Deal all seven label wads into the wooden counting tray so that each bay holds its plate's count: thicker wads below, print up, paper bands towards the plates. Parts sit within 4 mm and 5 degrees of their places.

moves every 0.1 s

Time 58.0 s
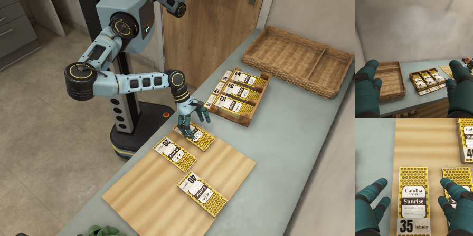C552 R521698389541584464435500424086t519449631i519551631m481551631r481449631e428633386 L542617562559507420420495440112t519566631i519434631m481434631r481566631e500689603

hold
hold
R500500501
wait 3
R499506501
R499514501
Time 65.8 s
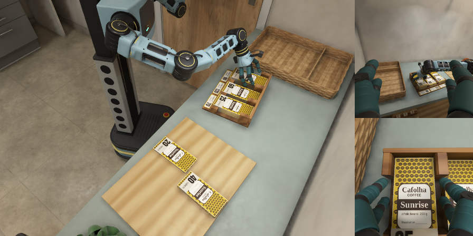C552 R592705468547584474451500413083t519450631i519549631m481552631r481447631e508658434 L542617562559507420420495440112t519566631i519434631m481434631r481566631e500689603

Rr500503500
Rm500496500
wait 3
R499487499t500499500i500502500m500501500r500499500
R498474498
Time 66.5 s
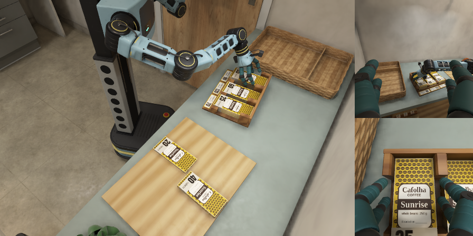C552 R592703468547584474451500413084t519450631i519550631m481550631r481449631e508658433 L542617562559507420420495440112t519566631i519434631m481434631r481566631e500689603

R494461490
R489458480500501500500
R482468463500502499500
R476482449499503499500
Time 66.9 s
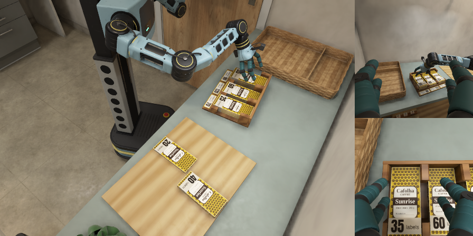C552 R589691461547584473451500413085t519449631i519551631m481551631r481449631e507653427 L542617562559507420420495440112t519566631i519434631m481434631r481566631e500689603

R472494440
R470499436499503500500
R469501435499503500500
R469501435499503500500
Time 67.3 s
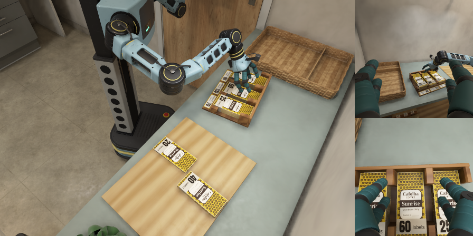C552 R579690441548583471448500414085t519449631i519551631m481551631r481449631e496653410 L542617562559507420420495440112t519566631i519434631m481434631r481566631e500689603

R468501435499503500500
R469501436500504500500
R469501436500504500500
R469501436499504499500
